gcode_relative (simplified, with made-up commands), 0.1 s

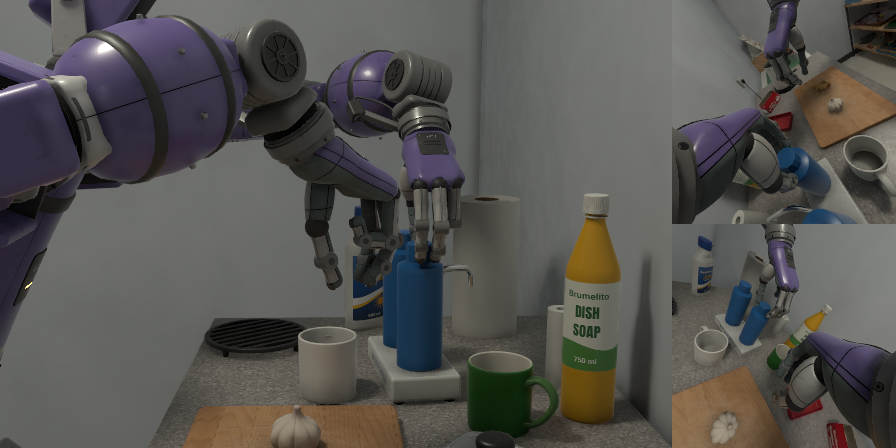R 425 -263 193, 0 0 -100, 88 47 0, 19, tips 15 30 124, 24 64 126, 6 64 125, -10 40 66. L 527 -86 181, 0 -1 -100, -7 100 -1, 39, tips 15 -20 124, 24 -73 125, 7 -74 126, -10 -40 66. Base. Camera 365 -1027 371, 6 98 -17, 100 -6 -1

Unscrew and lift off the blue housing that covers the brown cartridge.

T1 G91 G1 X0.0 Y0.0 Z0.0 A0.0 B0.0 C0.0 S18.9
T2 G91 G1 X0.0 Y0.0 Z0.0 A0.0 B-0.2 C-8.5 S31.7
T2 M100 (thumb) -0.1 -2.5 0.0
T2 M100 (index) 0.0 2.5 0.0
T2 M100 (middle) 0.0 3.0 0.0
